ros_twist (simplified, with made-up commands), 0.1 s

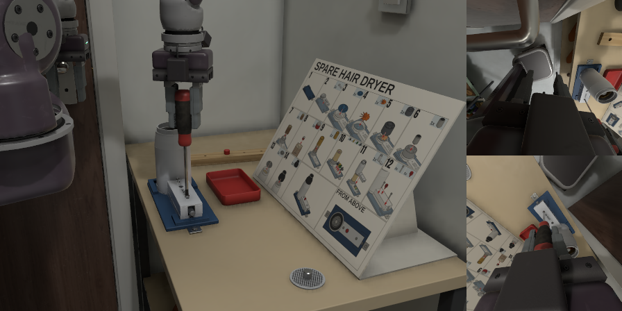R 370 -13 194, -1 1 -100, -72 69 1, 30. L 251 267 202, 0 0 -100, 86 -51 0, 43. Base. Camera -19 -718 429, 54 77 -35, 82 -57 0

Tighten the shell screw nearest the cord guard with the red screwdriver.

right_twist: {linear: {x: 0.002, y: 0.000, z: 0.029}, angular: {x: 0.00, y: 0.00, z: 0.52}}
right_gripper: {position: 0.000}
left_twist: {linear: {x: 0.004, y: 0.000, z: -0.001}, angular: {x: 0.00, y: 0.00, z: 0.00}}
left_gripper: {position: 0.043}
cmd_vel: {linear: {x: 0.000, y: 0.000}, angular: {z: 0.00}}
